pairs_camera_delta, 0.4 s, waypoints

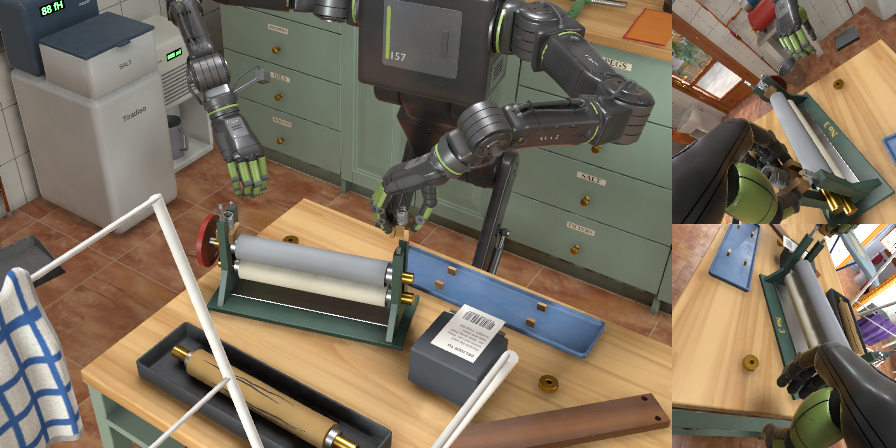R -167 -80 1626, 0 80 59, 55 50 -67, 42, tips 15 18 124, 21 75 125, 4 75 125, -12 76 122, -28 78 109. L 110 -3 1350, -7 85 51, 94 23 -26, 26, tips 16 -28 124, 21 -70 125, 4 -70 125, -13 -64 122, -28 -66 109. Base. Camera 1011, 0 -81 -59

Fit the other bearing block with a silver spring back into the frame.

R: position x=+0 y=+0 z=+0 grip=+1 thumb thumb_x=+0 thumb_y=+0 thumb_z=+0 index index_x=+0 index_y=+0 index_z=+0 middle middle_x=+0 middle_y=+0 middle_z=+0 ring ring_x=+0 ring_y=+0 ring_z=+0 little little_x=+0 little_y=+0 little_z=+0 | L: position x=+0 y=+9 z=+6 rotation rx=+0.1 ry=+0.0 rz=+0.1 grip=-15 thumb thumb_x=+2 thumb_y=-24 thumb_z=-8 index index_x=-1 index_y=+15 index_z=-4 middle middle_x=+0 middle_y=+9 middle_z=-3 ring ring_x=+0 ring_y=+0 ring_z=+0 little little_x=+0 little_y=+0 little_z=+0 | base forward=+0 left=+0 turn_left=+0.0
